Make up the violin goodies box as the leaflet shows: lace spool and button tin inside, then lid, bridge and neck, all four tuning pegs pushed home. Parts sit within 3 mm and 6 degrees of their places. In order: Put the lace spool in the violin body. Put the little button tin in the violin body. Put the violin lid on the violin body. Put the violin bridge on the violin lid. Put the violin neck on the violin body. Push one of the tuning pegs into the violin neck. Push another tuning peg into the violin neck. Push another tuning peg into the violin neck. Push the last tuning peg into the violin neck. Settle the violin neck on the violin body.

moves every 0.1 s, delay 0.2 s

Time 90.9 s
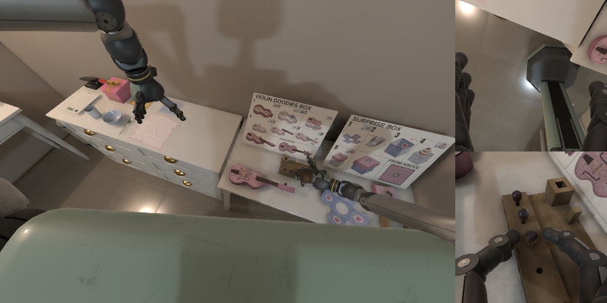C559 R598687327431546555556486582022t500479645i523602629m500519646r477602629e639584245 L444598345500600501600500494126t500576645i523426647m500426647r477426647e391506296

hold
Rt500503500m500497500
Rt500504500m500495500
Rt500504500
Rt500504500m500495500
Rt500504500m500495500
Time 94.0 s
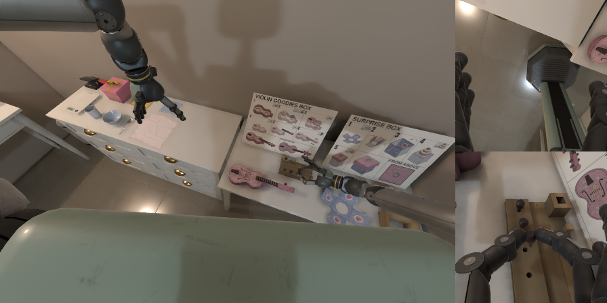C559 R597681327432552552544472585008t500486644i523578645m500511646r477579645e642576244 L444597345500600501600500494126t500576645i523426647m500426647r477426647e391506296

R491491498517467472500
R490492498516466474500
R491493498515464475500e499490517
R491494498514462476500
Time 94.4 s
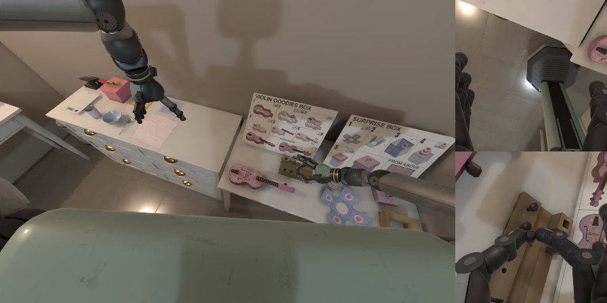C559 R594677326438569537481441579008t500486644i523578645m500511646r477579645e644568247 L444598345500600500600500494126t500576645i523426647m500426647r477426647e391506296

R491495499513461478500
R490495499512459481500
R490495499511458483500
R490495499510457484500
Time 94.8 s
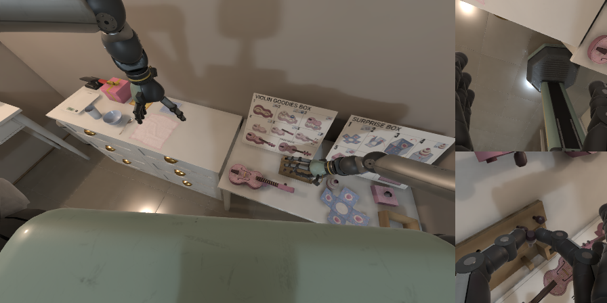C559 R591676325448583521427444539008t500486644i523578645m500511646r477579645e644565253 L444598345500600500600500494126t500576645i523426647m500426647r477426647e391506296

R491496498508457486500e489496532
R491496498506457488500e486496536
R490496499505456490500e484496535
R490497499503455492500e480496538
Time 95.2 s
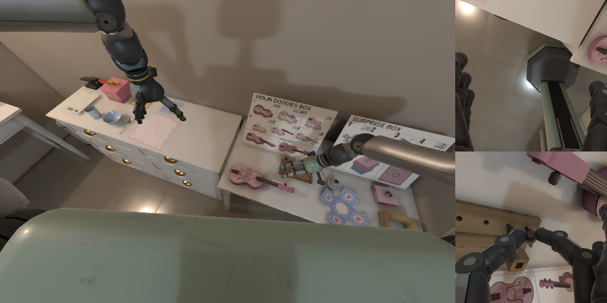C559 R588674324458591505410460484008t500486644i523578645m500511646r477579645e641563264 L444598345500600501600500494126t500576645i523426647m500426647r477426647e391506295

R490497499502454493500e477495540
R490496499501455496500
R490496498499454498500
R490497498497454499500
